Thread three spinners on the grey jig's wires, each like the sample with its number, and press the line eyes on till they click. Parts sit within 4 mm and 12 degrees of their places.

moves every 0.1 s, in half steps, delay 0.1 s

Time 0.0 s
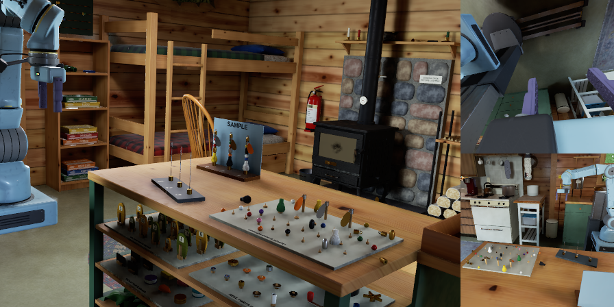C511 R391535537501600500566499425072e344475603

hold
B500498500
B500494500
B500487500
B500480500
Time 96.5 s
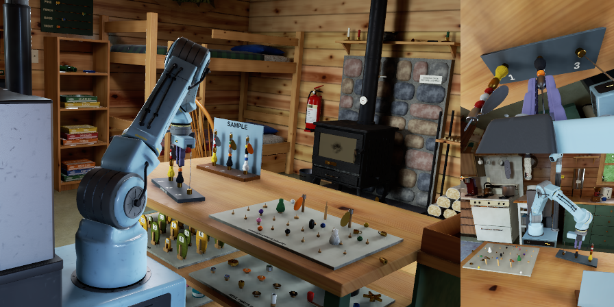C511 R465587634500600500544500410013e473504560

hold
R500498500500500500508
hold
hold
hold
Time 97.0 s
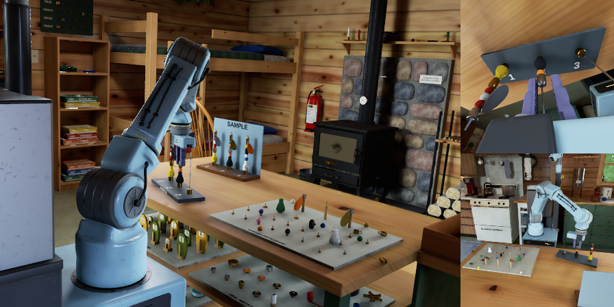C511 R465586634500600500544500410021e473504560

R505494503
R514482511
R534468510
R557454500
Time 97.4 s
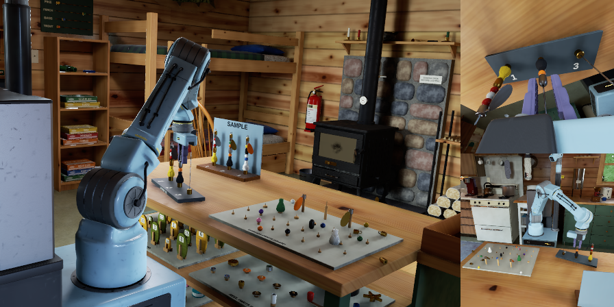C511 R467584636500600500544500410021e473504560

R575454474
R585468440
R584486413
R578498400
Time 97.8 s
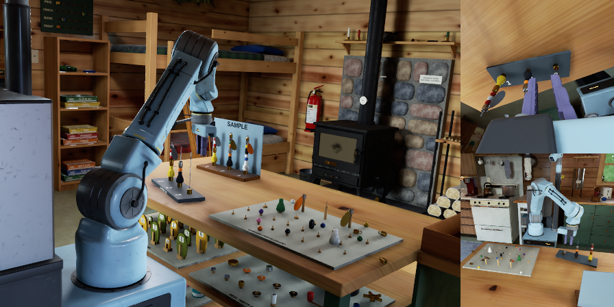C511 R484576627500600500544500410021e478500552

R569508395e525462419
R566516388
R560522387499500502500
R556526386
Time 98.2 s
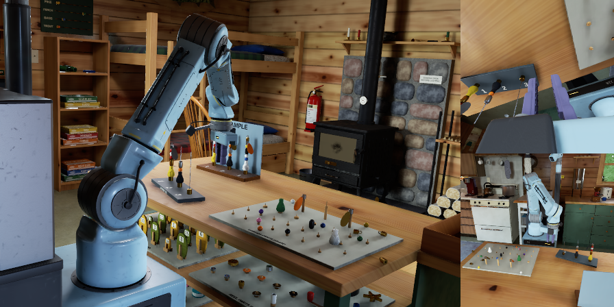C511 R498578604500600501544500410021e483491535

R556528386
R553530387
R551534390
R550538387e512492444
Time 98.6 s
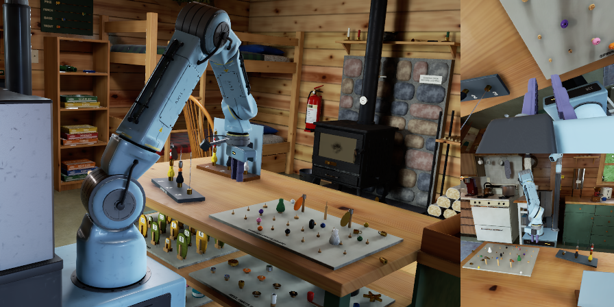C511 R510585579500600500544500410021e484486520

R548540391e517496447
R544540397
R537538412
R529536428
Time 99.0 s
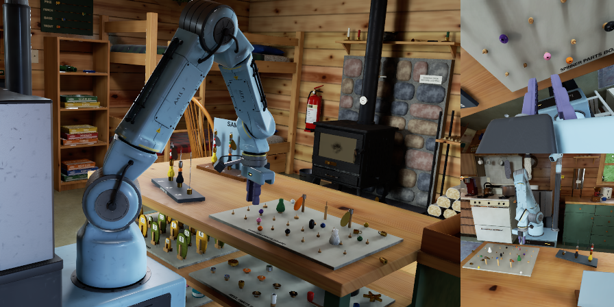C511 R520593556500600500544500410021e487485509

R522530450
R515522469
R507514485
hold
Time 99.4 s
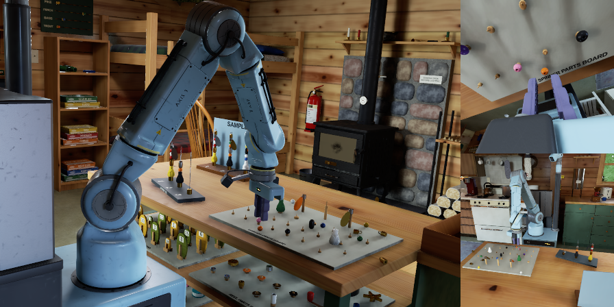C511 R524599546500600500544500410021e491486505

hold
hold
hold
R499506497
R499514494
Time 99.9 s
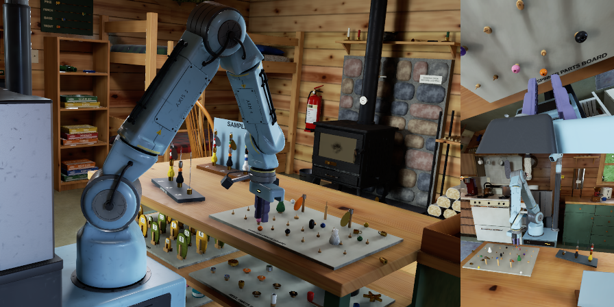C511 R525600546500600500544500410021e492486505

R499524494
R499528497
R501522498
R501512498
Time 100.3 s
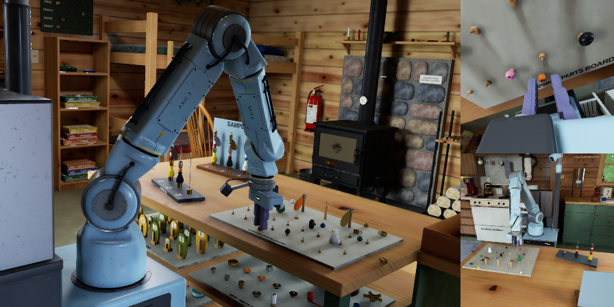C511 R524605545500600500544500410021e494488507

R500506500
hold
R500500500
R501500498500500500489
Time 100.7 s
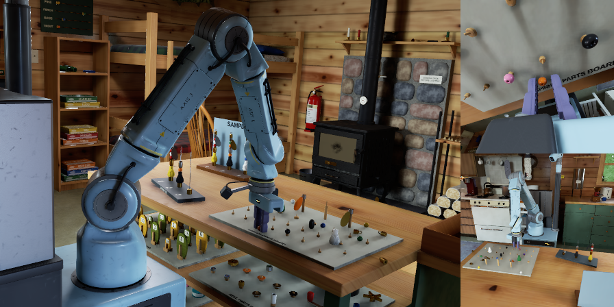C511 R524606545500600500544500410021e496489507

hold
R500500500
hold
hold
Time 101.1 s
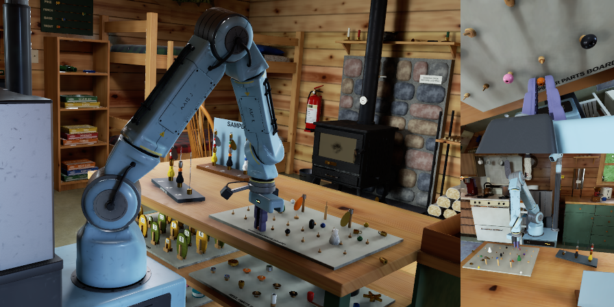C511 R524606545500600500544500410012e496489507

R500500500500500500497
hold
hold
R499484502
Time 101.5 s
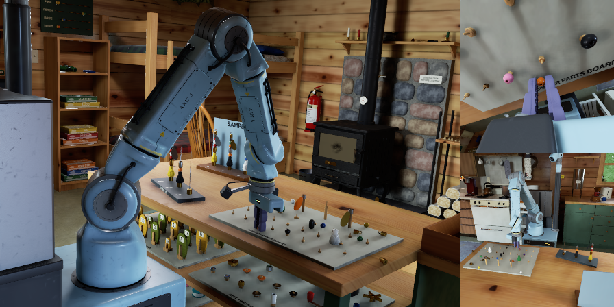C511 R524606545500600500544500410012e495489507

R495466508
R479448529
R462438556
R449436577
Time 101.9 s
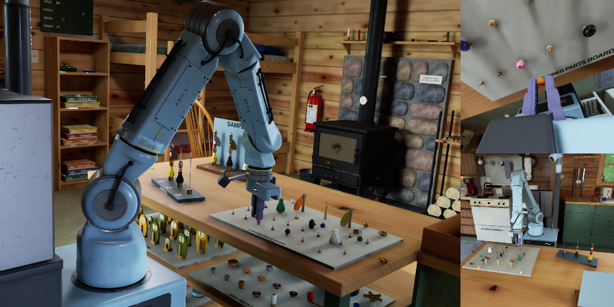C511 R521598549500600500544500410012e490486507

R442438588e458484521
R440444595501500498500e468490525
R438450593
R434452596
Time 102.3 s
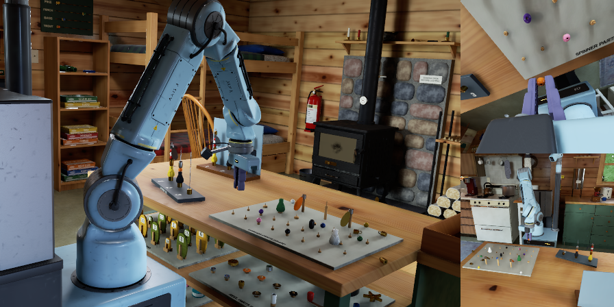C511 R509584569501600500544500410012e481482511

R436456597
R436458597
R434460600501500498500
R434464600
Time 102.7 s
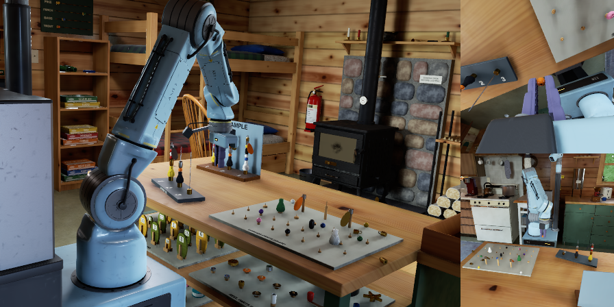C511 R495575590501600500544500410012e477483520

R433466602
R434470600e499528566
R434476600e498532570
R436484597503500499500e491536575
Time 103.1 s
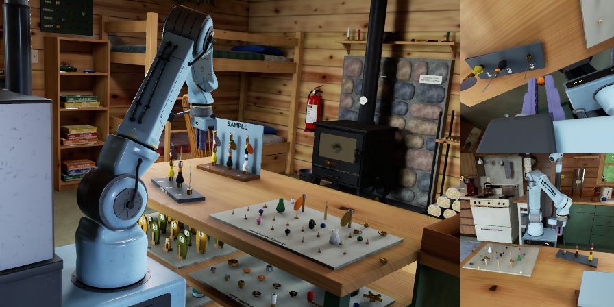C511 R480567612502600500544499410012e475487534

R437490592e485538576
R446500577
R462508559
R475512539
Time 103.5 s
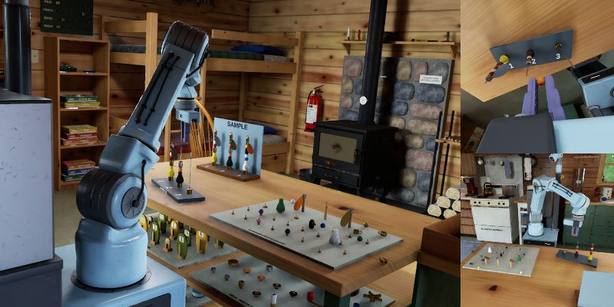C511 R467566630502600501544500410012e472495549

R487512520
R495508508
hold
R500500500
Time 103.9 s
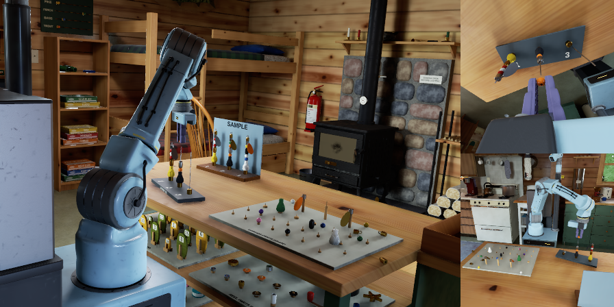C511 R465568634502600501544500410012e471499555

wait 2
R500506500
R501510498
R501510498
R500508500
